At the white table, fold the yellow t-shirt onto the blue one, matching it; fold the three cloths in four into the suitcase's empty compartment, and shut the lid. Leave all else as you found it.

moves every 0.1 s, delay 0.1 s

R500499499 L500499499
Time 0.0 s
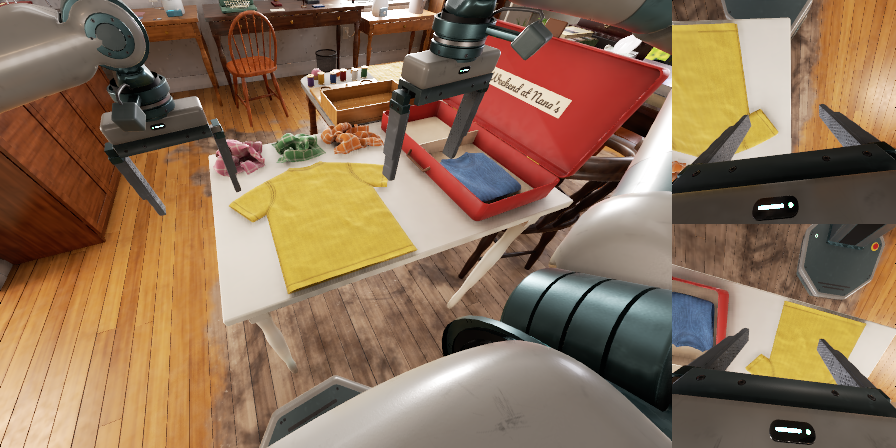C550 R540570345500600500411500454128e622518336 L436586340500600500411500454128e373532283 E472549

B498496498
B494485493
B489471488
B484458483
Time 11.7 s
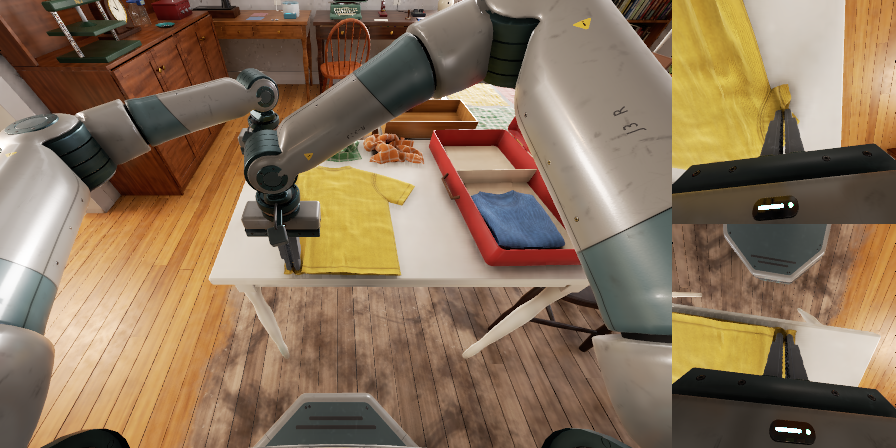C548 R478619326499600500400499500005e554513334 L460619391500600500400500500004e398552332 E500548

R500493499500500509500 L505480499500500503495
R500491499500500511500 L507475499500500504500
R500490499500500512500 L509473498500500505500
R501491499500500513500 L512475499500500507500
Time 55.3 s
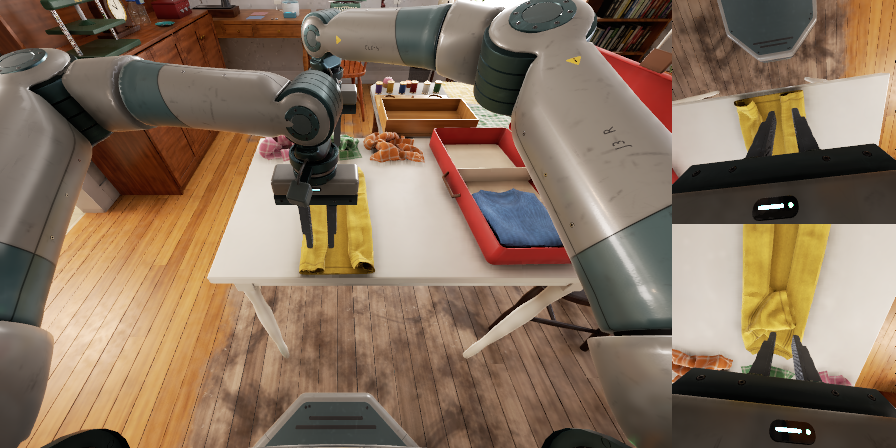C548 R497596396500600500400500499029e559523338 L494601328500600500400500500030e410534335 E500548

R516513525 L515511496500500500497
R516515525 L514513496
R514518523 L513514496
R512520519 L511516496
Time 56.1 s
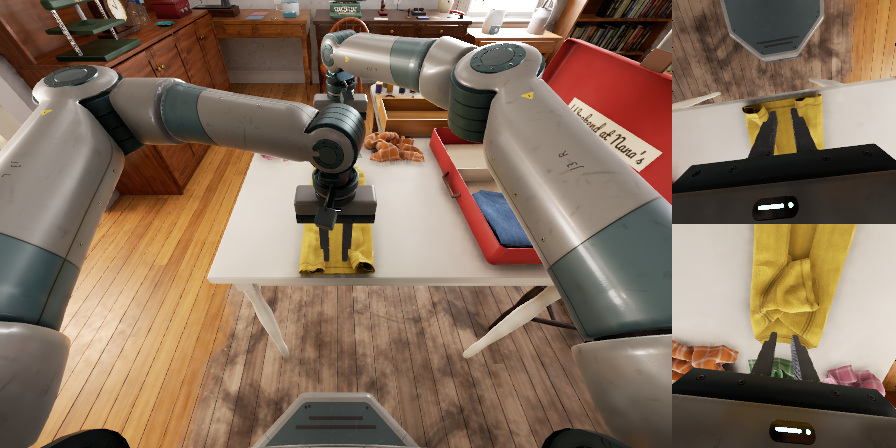C548 R504609409500600499400500500026e554535340 L502611326500600500400500500026e418540338 E500548

R502527505 L504518498
R502523502 L502515499
R501518501 L501512498
L501507499
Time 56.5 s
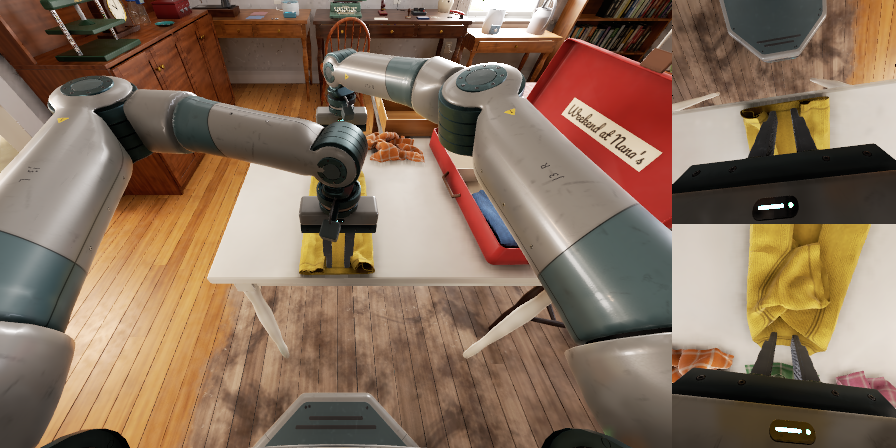C548 R505616411500600499400500499026e552540340 L503616325500600500400500500026e419542339 E500548

hold
R500501499501501500497 L500501499500500500497
R500501499501501500496
R501501499500500500508
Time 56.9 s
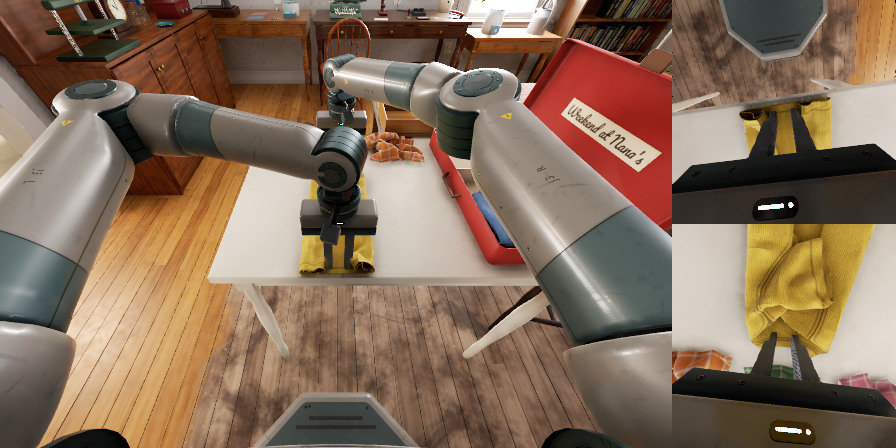C548 R505618411500600500400500500022e552541341 L503618326500600500400500500023e419544339 E500548

hold
R500501498
hold
hold
R501501498500500500495 L500501499500500500497
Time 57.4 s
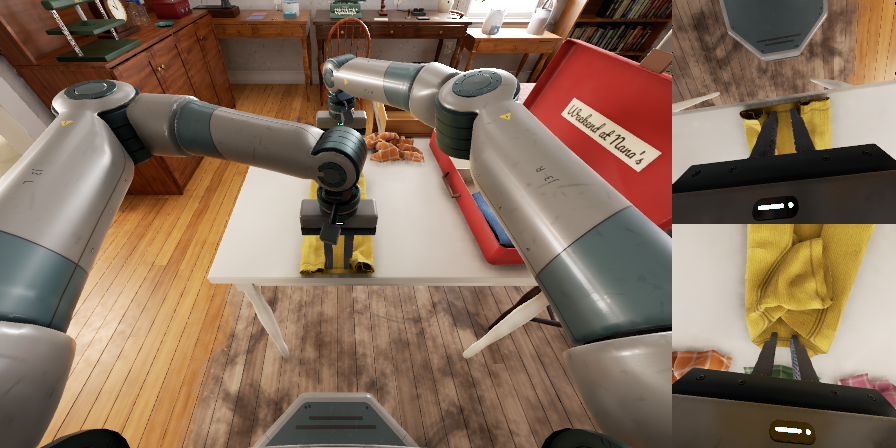C548 R505618411500600500400500500024e552541341 L503618326501600500400501500023e419544339 E500548

hold
hold
hold
R500501499500500501496 L500501499500500501495
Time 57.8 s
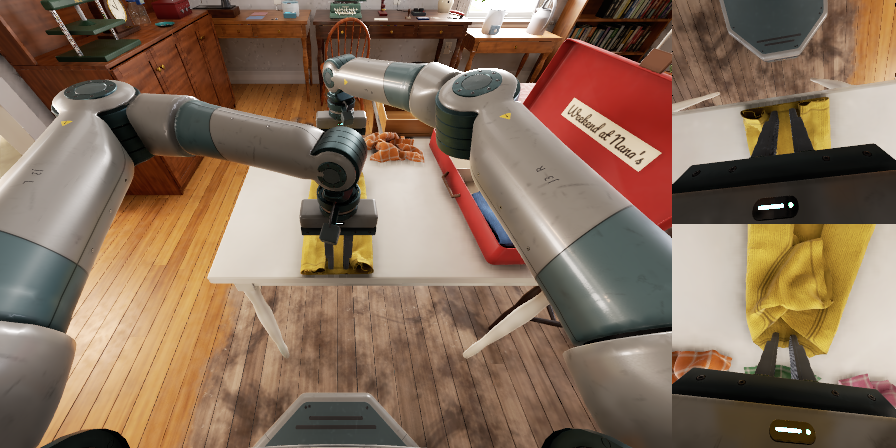C548 R505618411501600500400501500020e552541341 L503618326501600500400501500020e419544339 E500548

hold
hold
L500501499500500500500
R500501499500501500495 L500501499500500500495
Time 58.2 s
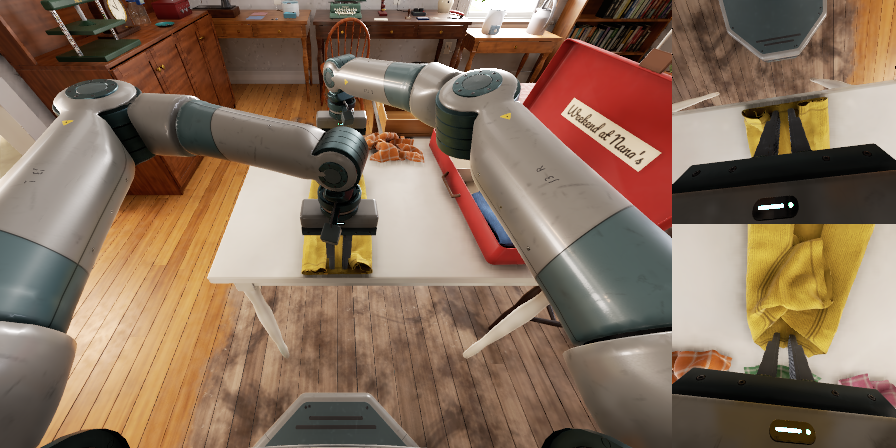C548 R505618411500600500400500500016e552541341 L503618326500600500400500500016e420544339 E500548

hold
R500500498
hold
hold
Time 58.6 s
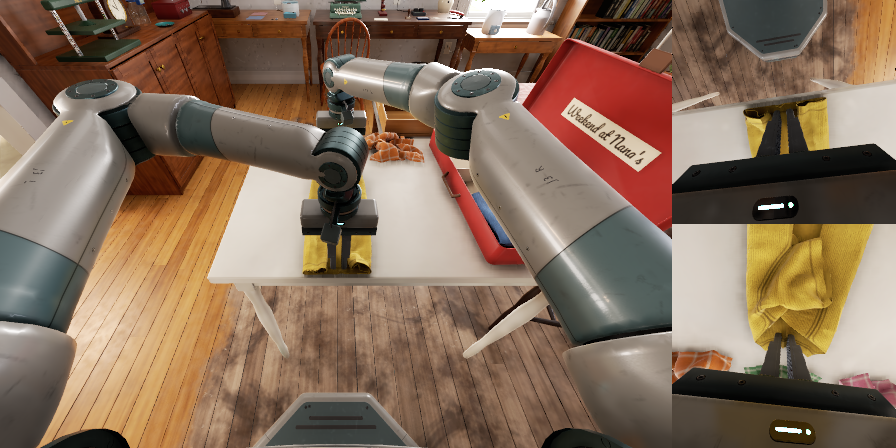C548 R505618411500600500400500500011e552541341 L503618326500600500400500500011e420544339 E500548

hold
R500500499500500500497 L499501499500500500497
L499500499500500500497
hold
hold
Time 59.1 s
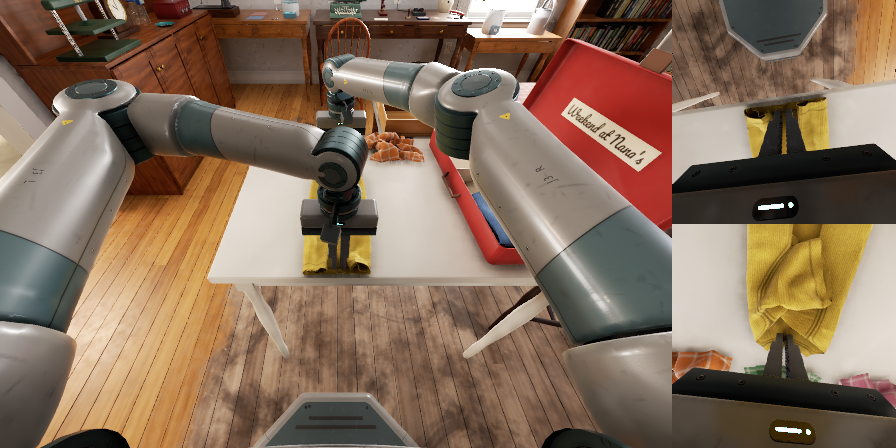C548 R505618411501600500400501500006e551541341 L503617326500600500400500500007e419544339 E500548

hold
R501500499501500501497 L500501499500500500497
L500500499
R501500498501500501504 L500500499500500500506
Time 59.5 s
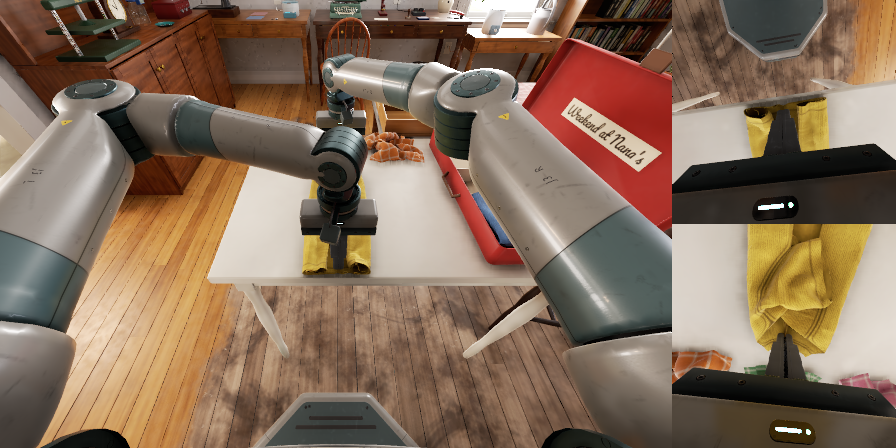C548 R505618411500600500400500500002e552541341 L503618326500600500400500500000e419544339 E500548

hold
hold
R500500499500500500497
hold
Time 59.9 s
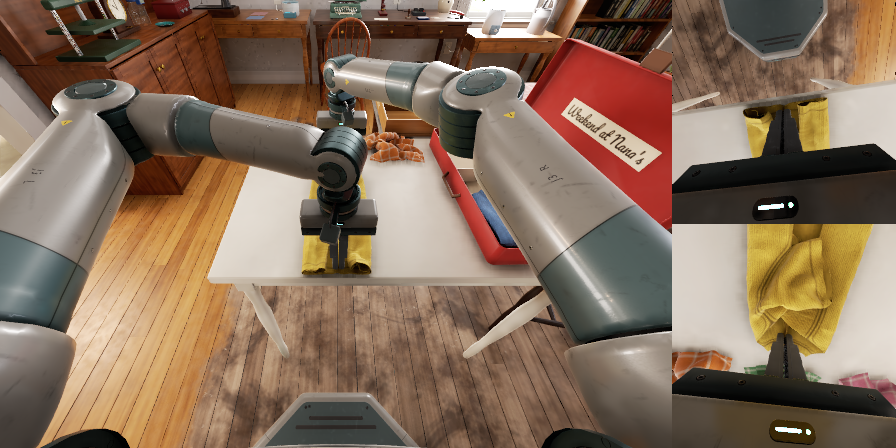C548 R505618411500600500400500500003e553541341 L503617326501600500400501500002e419544339 E500548

hold
hold
R500499498
hold
hold
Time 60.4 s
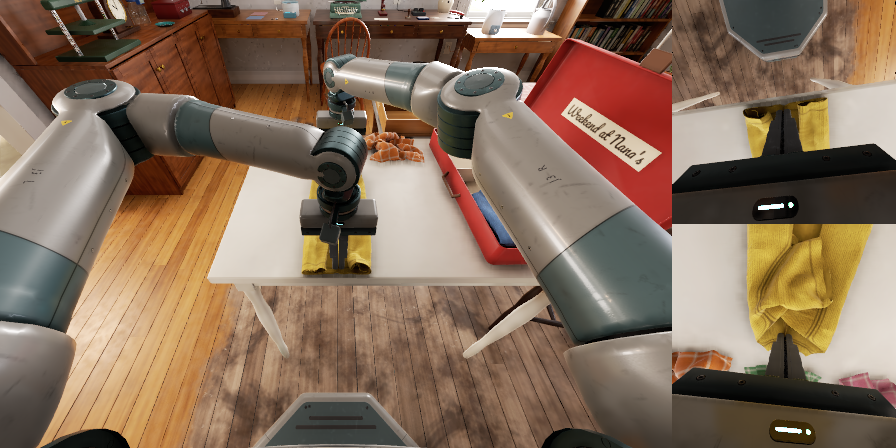C548 R505617411500600500400500500002e553541341 L503617326500600500400500500002e419544339 E500548

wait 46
L500499499
R501498499 L500498499
R500497499
R500496499 L500497499
L500497499500500500495
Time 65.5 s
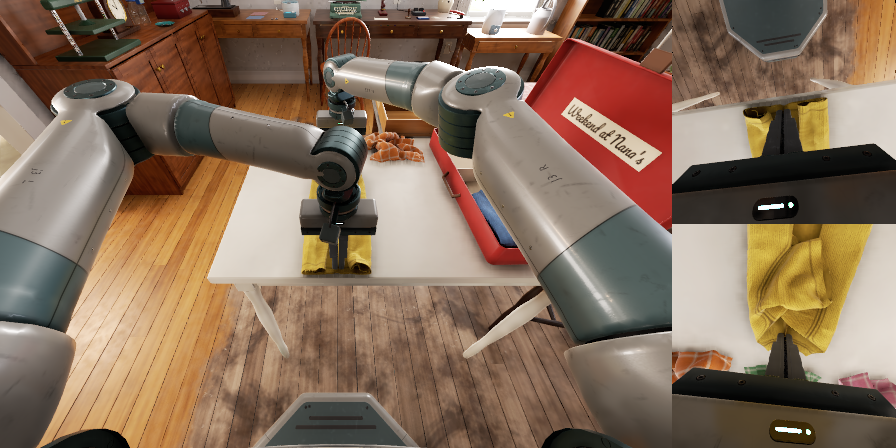C548 R505617411500600500400500500002e553541340 L503617325500600500400500500002e419543339 E500548

R501497498
R501498498
hold
hold
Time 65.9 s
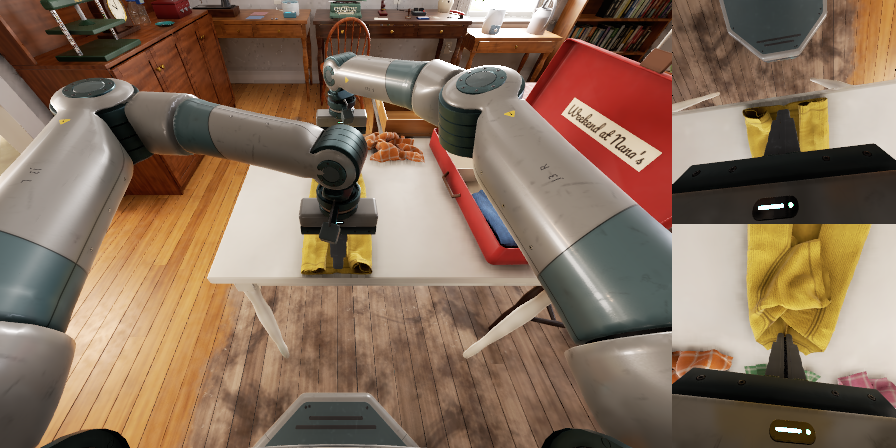C548 R505617411500600500400500500002e553540340 L503617325500600500400500500000e419543339 E500548

hold
hold
L500500500500500500514
hold
hold
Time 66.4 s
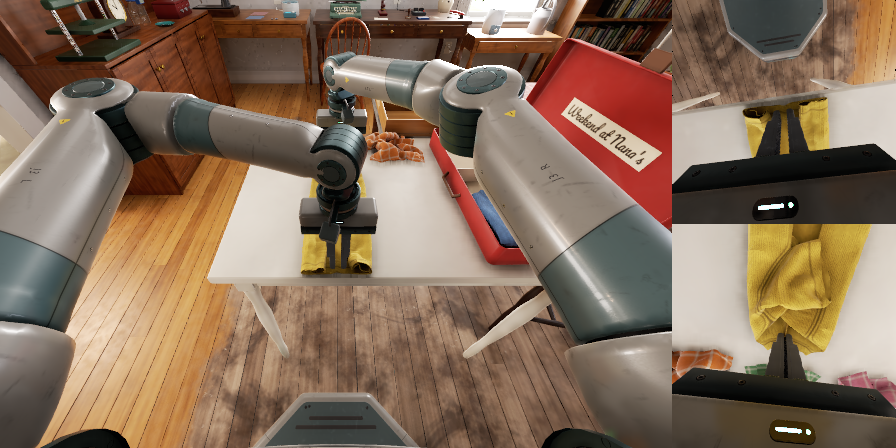C548 R505617411500600500400500500002e553540340 L503617326500600500400500500014e419543339 E500548

hold
L500500499500500500514
hold
L500501499500500500506
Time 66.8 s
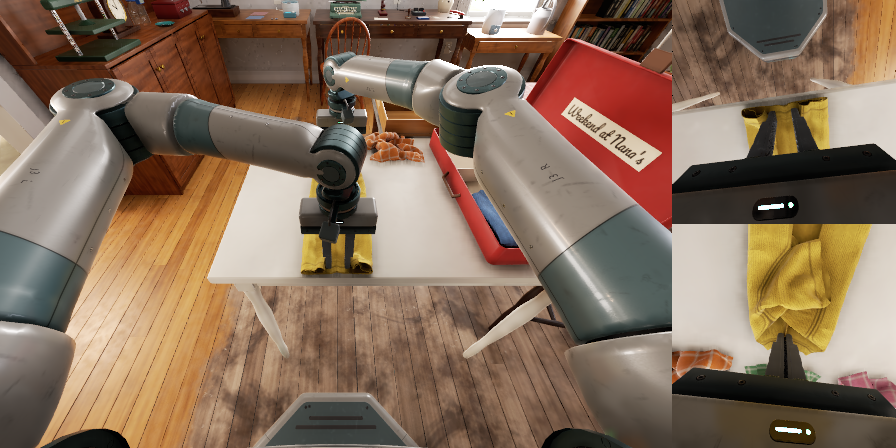C548 R505617411500600500400500500002e553540340 L502617326500600500400500500028e419543339 E500548

hold
L500502499
L500503499
hold
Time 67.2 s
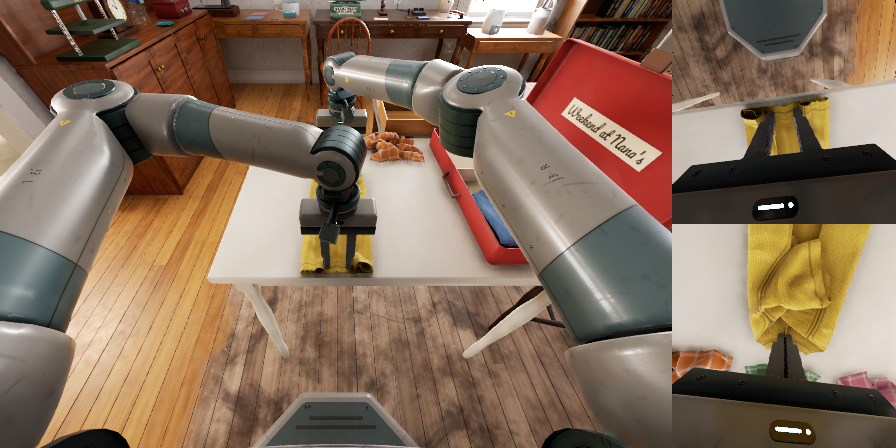C548 R505617411500600500400500500002e553540340 L502617326501600500400501500034e419544339 E500548

hold
hold
L500502499500500501497
hold
L500502499500500500497
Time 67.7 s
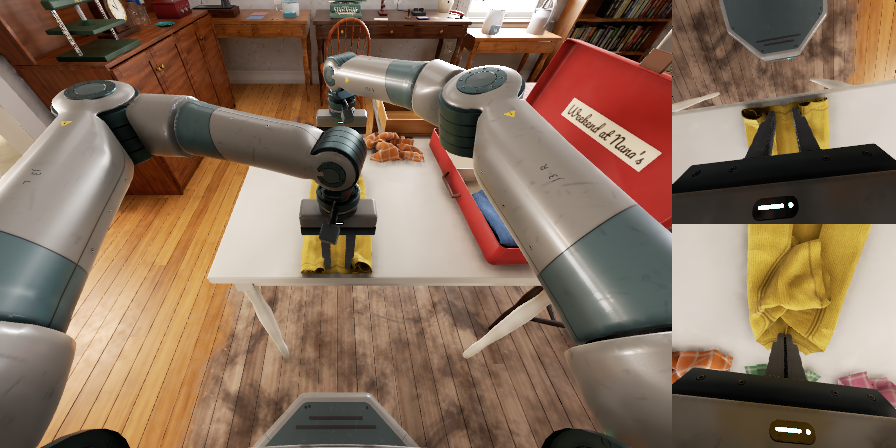C548 R505617411500600500400500500002e553541341 L502618326500600500400500500031e419544339 E500548

hold
L500502498500500500497
hold
L500502498500500500497
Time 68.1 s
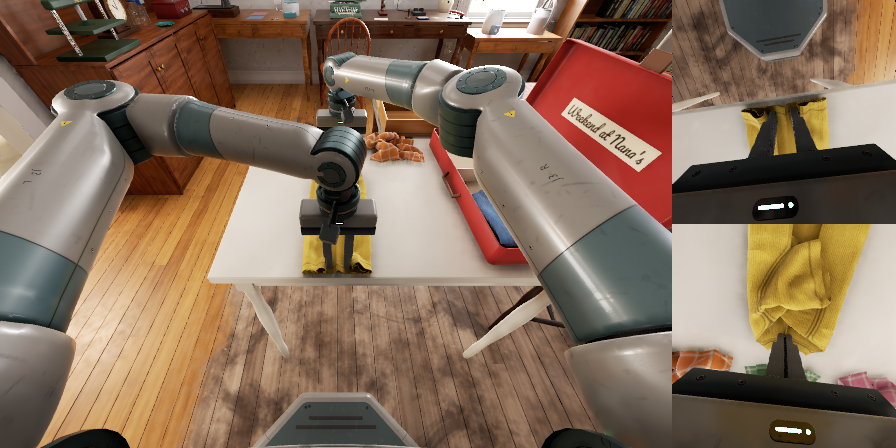C548 R505617411500600500400500500002e553541341 L502618326500600500400500500026e419544339 E500548

hold
L500502499500500500497
hold
L500502499500500500497
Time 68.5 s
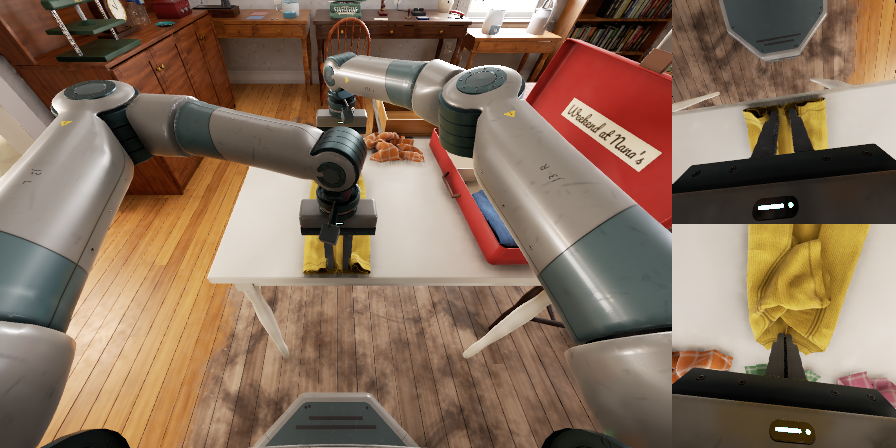C548 R505617411500600500400500500002e553540341 L502618326500600500400500500020e419544339 E500548

hold
L500502499500500500497
hold
L500502499500500500497
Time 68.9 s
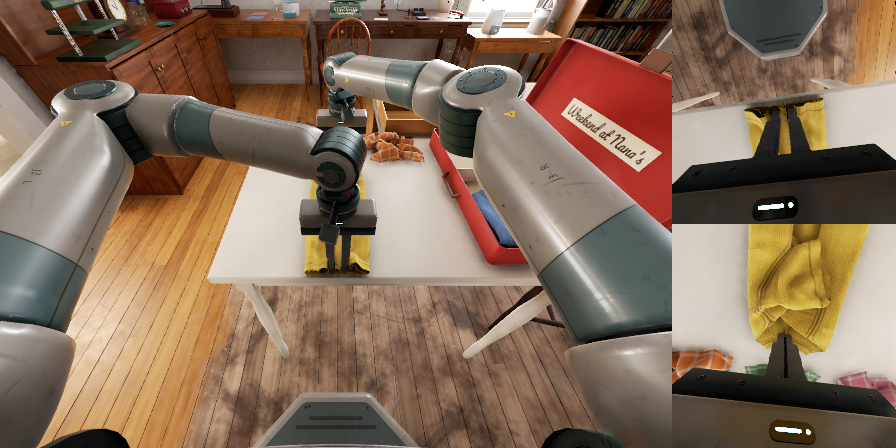C548 R505617411500600500400500500002e553540341 L502618326500600500400500500015e419544339 E500548

hold
L500502498500500500497
hold
L500502498500500501497
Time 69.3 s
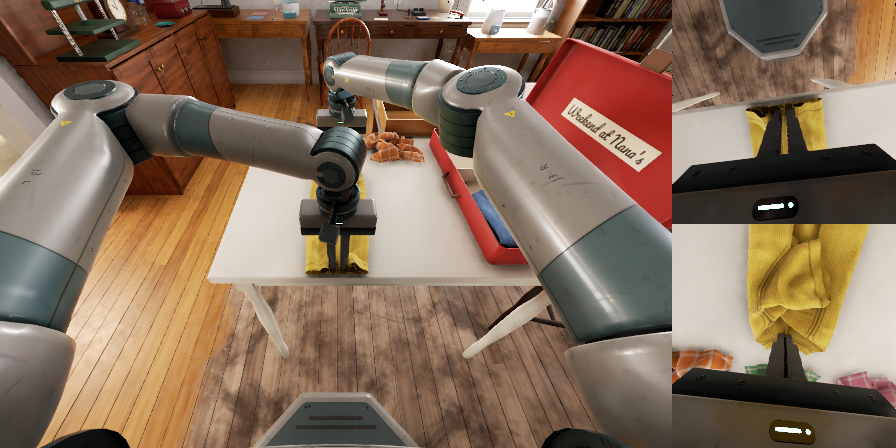C548 R505617411500600500400500500002e553540341 L502618326501600500400501500010e419544339 E500548

hold
L500502499
hold
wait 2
L500501499
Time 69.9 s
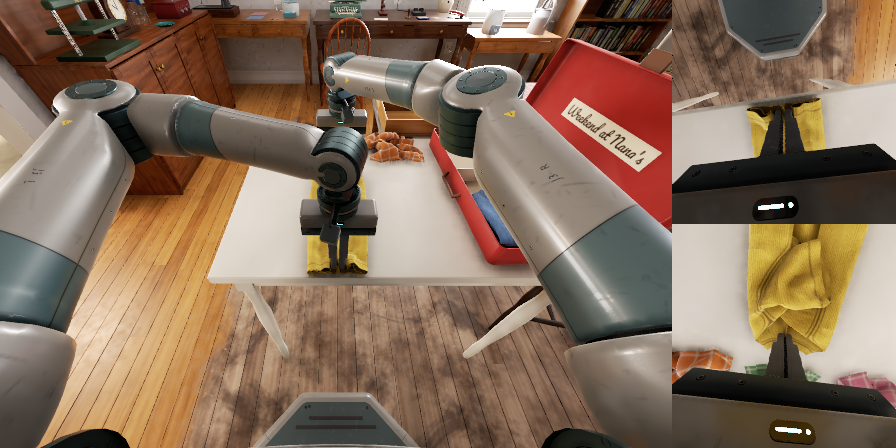C548 R505617411500600500400500500002e553540341 L502617326500600500400500500005e420544339 E500548

L500499499
L500498499
L500497499
hold
L500497499
L500498499500500500495
hold
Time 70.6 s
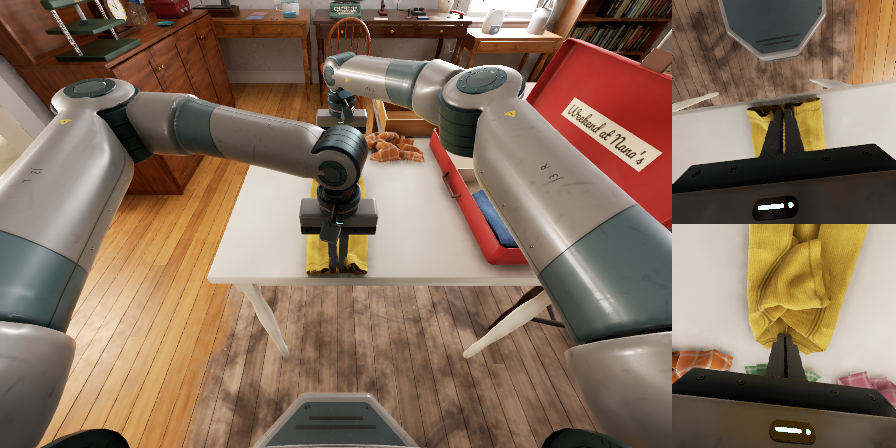C548 R505617411500600500400500500002e553540340 L502617326500600500400500500005e419543339 E500548

hold
L501499499
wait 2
R503499498500501500500 L497499499500502500500
R506499498500504500500 L493499499500504500500
R512499498500507500500 L488499500500507500500
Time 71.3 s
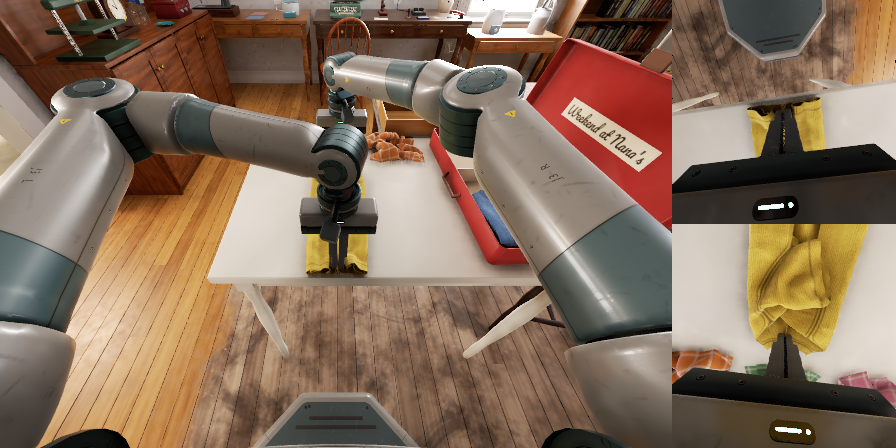C548 R505617411500600500400500501002e554540340 L502617326500600500400500501003e419543339 E500548

R516499497500511500500e511497501 L484500500500510500500
R520499496500514500500 L479500502500513500500
R523499495500516500500 L476500503500516500500
R524499494500517500500 L474499504500517500500
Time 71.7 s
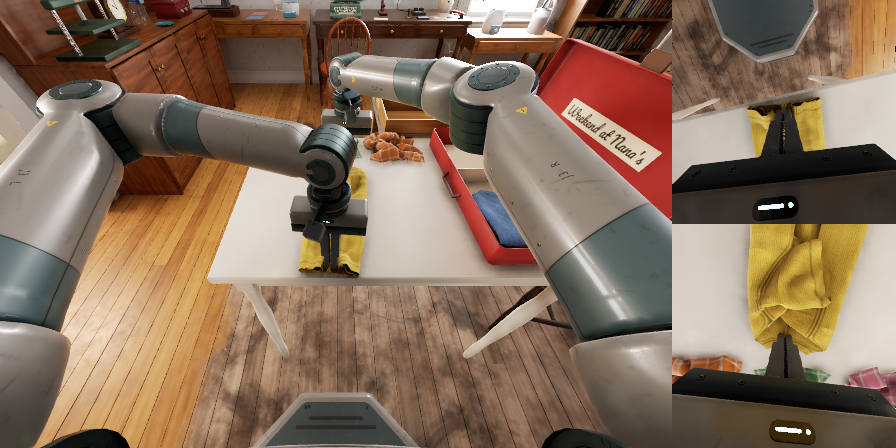C548 R509617411500600500401500510002e558539341 L498617326500600500401500510003e414543338 E500548

R525498494500518500500 L473499505500518500500
R525499492500518500500 L473499506500518500500
R525499490500518500500 L474499508500518500500
R525499488500518500500 L474499509500518500500
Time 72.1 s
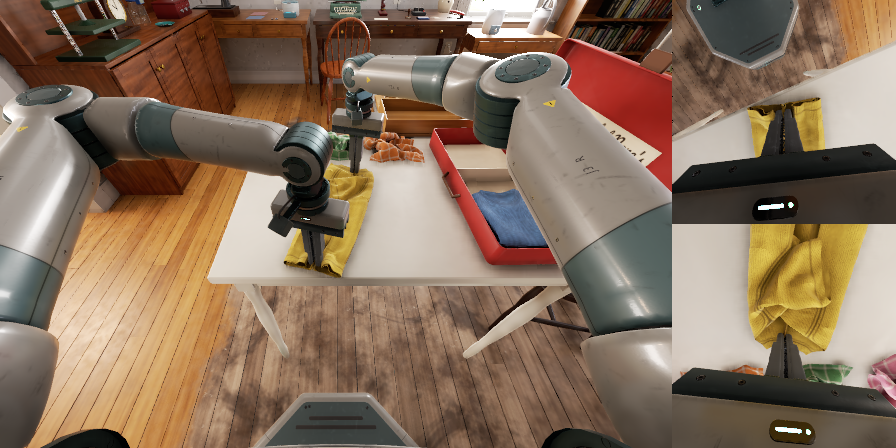C548 R518617409500600500405500531002e569536340 L488617328501600500405501531003e403544334 E500548

R524499487500518500500 L475499511500518501500
R523498486500518500500 L475500512501518501500
R522499485499518501500 L476500513501519500500
R522499483499518501500 L477500515501519500500
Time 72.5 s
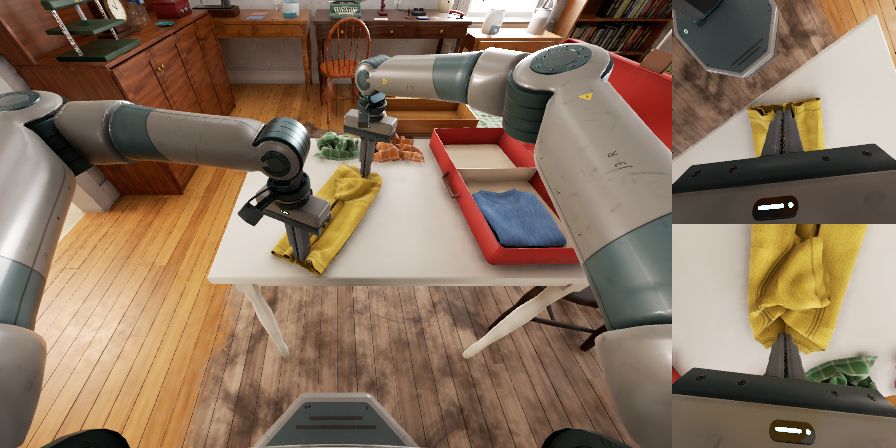C548 R524617406500600501412500547002e576534339 L481617331500600500412500547003e397545332 E500548

R521499482499518500500 L477499516500518500500
R520499481500518500500e523489493 L478499517500518501500
R519499481500518500500 L479499517500518501500
R518499480500518500500 L480499518500518500500e485498491
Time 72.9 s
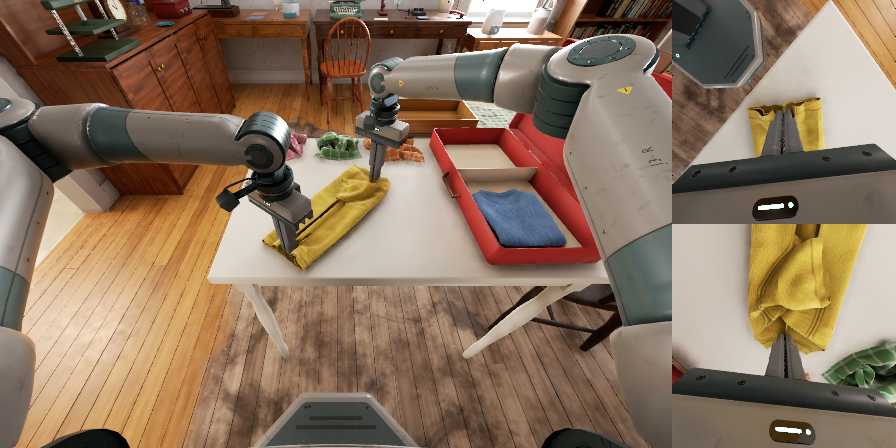C548 R532617400500600500424500565002e587529336 L473617337500600500425500566003e388546327 E500548

R518499479500519500500 L481499519501518500500e487500492
R516499478500518500500 L482499521501518500500e489501493
R515499477500518500500 L483499522501518500500e491501494
R513499476499518500500 L484499522500518500500
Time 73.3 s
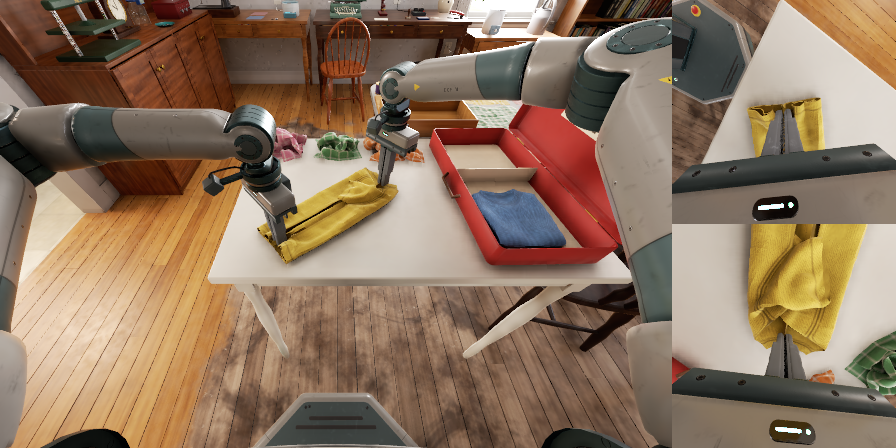C548 R537617394500600501439500579002e594526333 L467617344500600500439500579003e384546325 E500548

R512499475499518500500 L486499523500518500500
R512499475499518500500 L487499523500518500500
R510499475500518500500 L488499523501518500500
R509499476500517500500 L490499522501517500500
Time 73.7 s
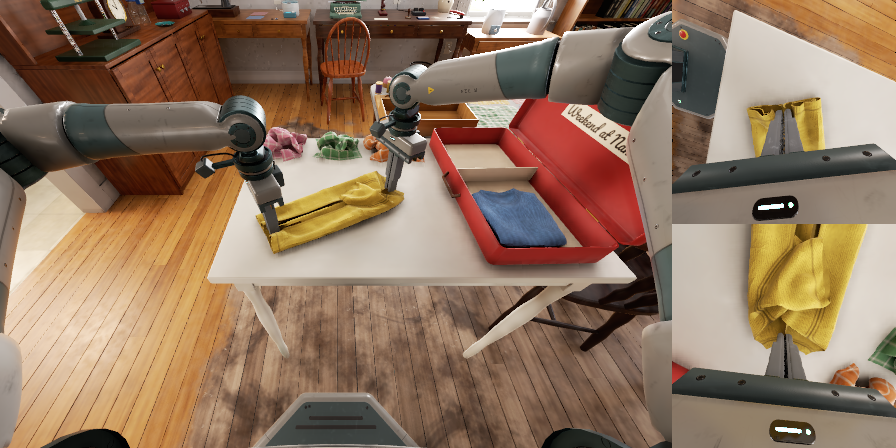C548 R541617387500600500456500590002e600522330 L463617351501600499455501590003e382546324 E500548

R507499478500515500500 L491499520501515500500
R506499482500512500500 L494499516501513501500
R504499486500509500500 L495499513501510501500
R502499491500506500500
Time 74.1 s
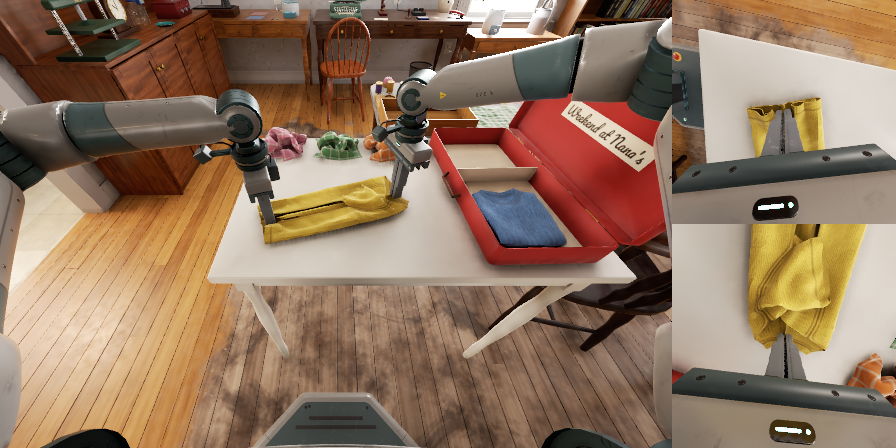C548 R543617381500600500469500595002e604520328 L460617357500600500469500595003e382546323 E500548

L499499504500503500500
hold
hold
hold
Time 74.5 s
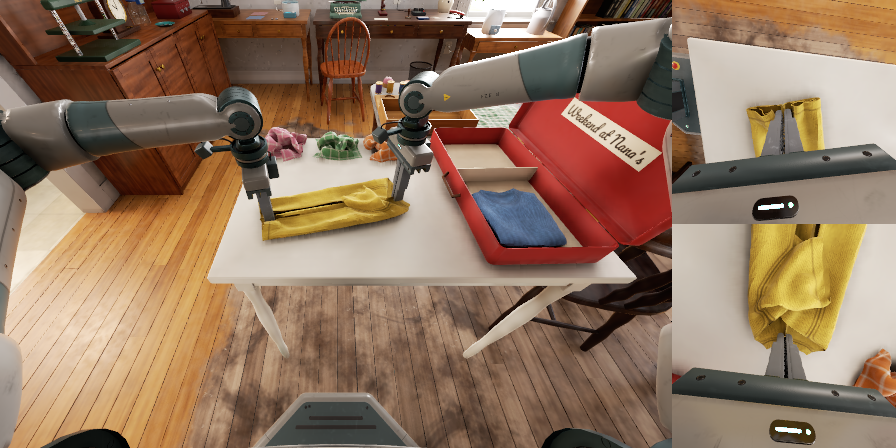C548 R543617379500600500474500597002e605520327 L460617359500600500474500597003e382546324 E500548

hold
R501499496500502500500 L499499502500502500500
R501499493500504500500 L498499505500504500500
R502499488500508500500 L498500511500508500500
R502499483500511500500 L497499515500511500500
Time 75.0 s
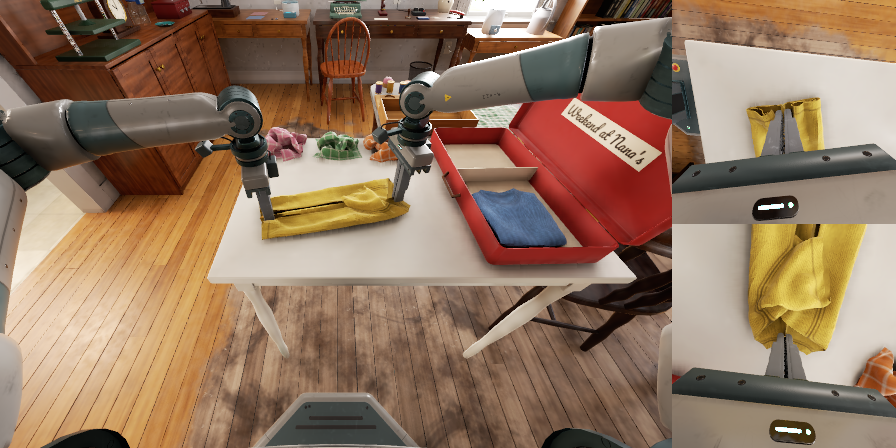C548 R543617378500600500476500597002e605519327 L459617360500600500476500597003e382546324 E500548

R502499478500514500500e505492495 L497499520501514500500
R501499475500516500500e506491494 L497499523501516500500
R500499473500518501500e506490493 L497499525501518500500
R499499471499518501500 L499499525501518500500
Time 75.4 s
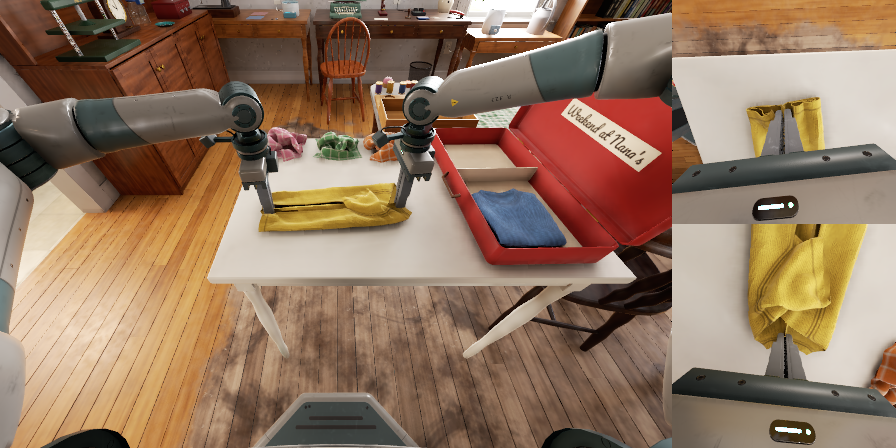C548 R544617370500600501494499600002e608516324 L458617368500600500494500600003e384547325 E500548

R498499470499518500500 L500499525501518500500
R497499470499518500500 L502499525501518500500
R495499470500519500500e504497497 L502499524500519500500
R493499470500519500500e507503498 L503499524500519500500
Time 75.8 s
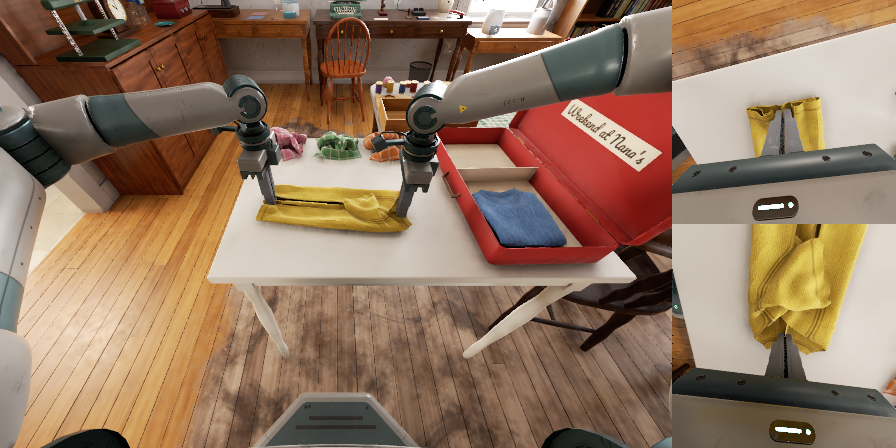C548 R543617362500600500511500599002e609513322 L458617375500600500511500599003e387547327 E500548

R492499470500519500500e505503499 L505499524501519500500
R491499471500518500500 L506499524501518500500
R489499472500518500500 L508499523501518500500
R488499473500518500500 L509499523501518500500
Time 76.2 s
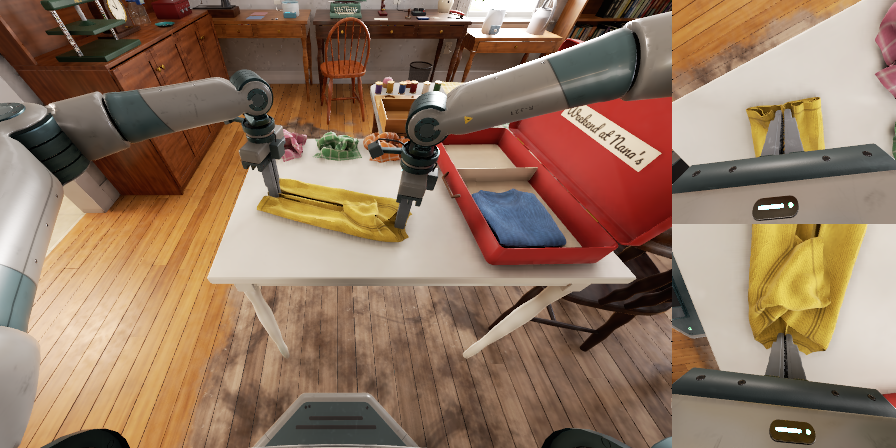C548 R541617353500600500531500595002e611513321 L460617383500600500531500595003e392548329 E500548

R486499474500518500500 L510499523501519500500
R485500474499519500500 L511499523501519500500
R484500475499519500500 L512499522500519500500e525499510
R483499476500519501500 L513499522501518500500
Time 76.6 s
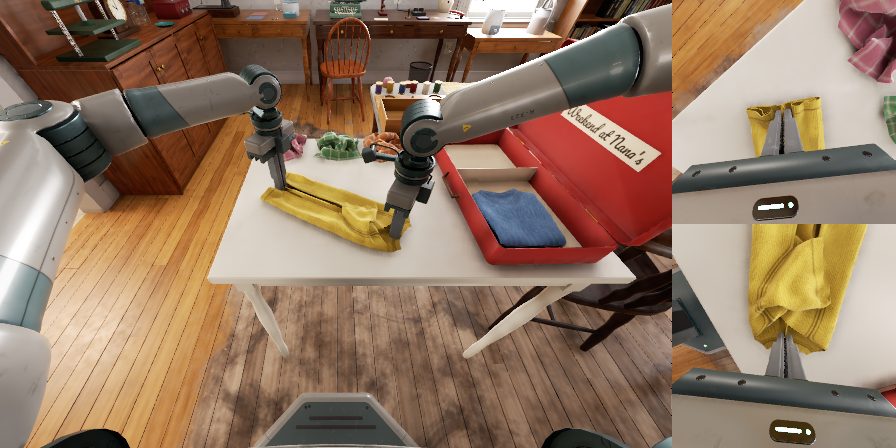C548 R536617344500600500552500586002e607510322 L463617391500600500552500586003e400548333 E500548

R482499478500518501500 L515499522501518500500
R480499479500518500500 L516499521501518500500
R479499480500518500500e477491505 L517499520501518500500
R478499481500518500500e475491506 L517499520501519500500
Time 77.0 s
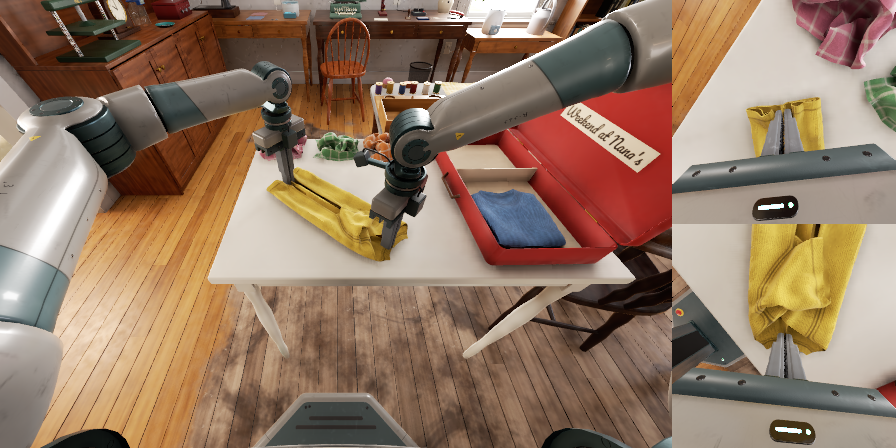C548 R530617339500600500566500575002e604508323 L468617397501600500566500575003e407548336 E500548

R478499482500519500500e475492506 L518499519501519500500
R476499484500519500500e474493507 L519499518501519500500
R475499485500519500500e473494507 L521499517501518500500
R475499486500518500500e472495506 L521499516501518500500
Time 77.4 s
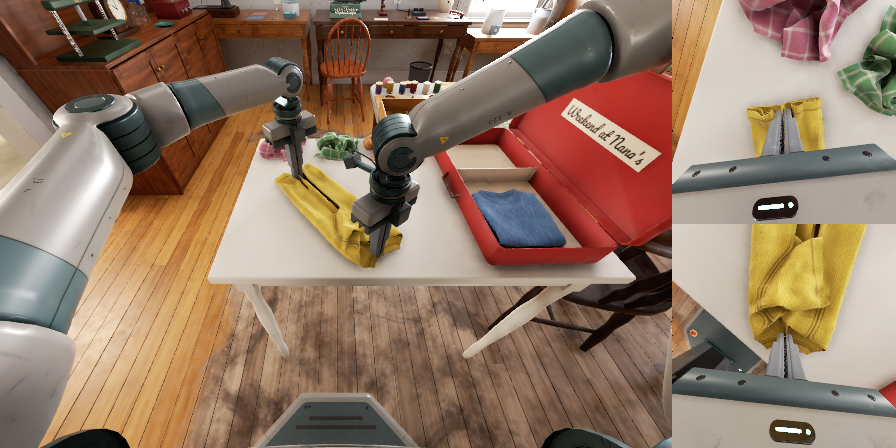C548 R522617333500600500581499559002e593504325 L474617404501600500581500559003e419548339 E500548

R474499488500518501500e472495506 L521499515500518500500
R473499489500518501500 L522499514500519500500
R472499490500518501500 L523499513501519500500
R472500491500518500500 L523499511501518500500
